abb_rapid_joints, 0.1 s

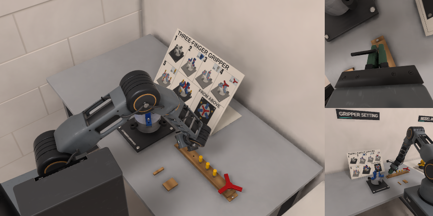R joints 98 53 97 53 45 -133, 97 -480 62, 56 -7 -82, -14 -99 -1, 5. Torso joints 564. Base. Camera -637 24 1162, 61 -34 -72, -49 -87 -1
MoveAbsJ [98.4,52.8,96.7,52.6,45.4,-133.3], vmax, fine, tool0;
g_MoveTo 4.7;
Set_torso [564.4];
Set_base [0.0,0.0,0.0];

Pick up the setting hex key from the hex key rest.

MoveAbsJ [98.3,52.9,96.5,52.6,45.4,-133.2], vmax, fine, tool0;
g_MoveTo 0.2;
